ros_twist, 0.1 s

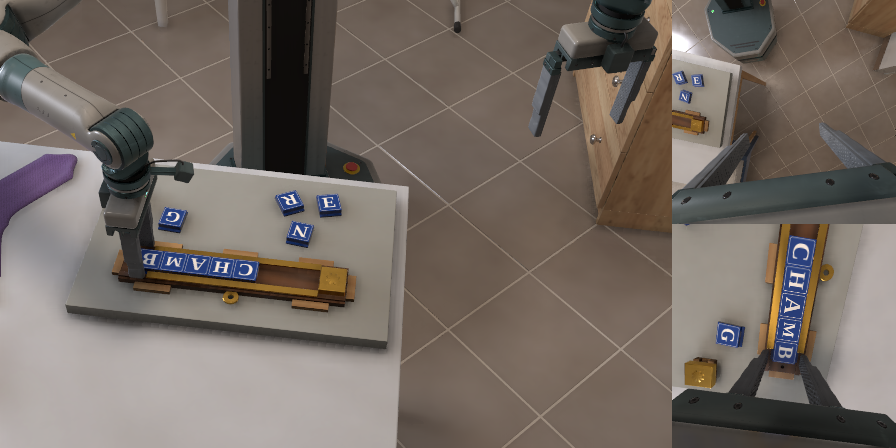R 592 -413 54, 0 0 -100, 93 -37 0, 57. L 699 256 319, 0 0 -100, 0 100 0, 128. Base. Camera 1513 -417 1133, -63 23 -74, 28 96 6

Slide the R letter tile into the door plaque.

right_twist: {linear: {x: -0.007, y: 0.009, z: 0.059}, angular: {x: -0.01, y: 0.03, z: 0.18}}
right_gripper: {position: 0.057}
left_twist: {linear: {x: 0.000, y: 0.000, z: 0.000}, angular: {x: 0.00, y: 0.00, z: 0.00}}
left_gripper: {position: 0.128}
cmd_vel: {linear: {x: 0.000, y: 0.000}, angular: {z: 0.00}}
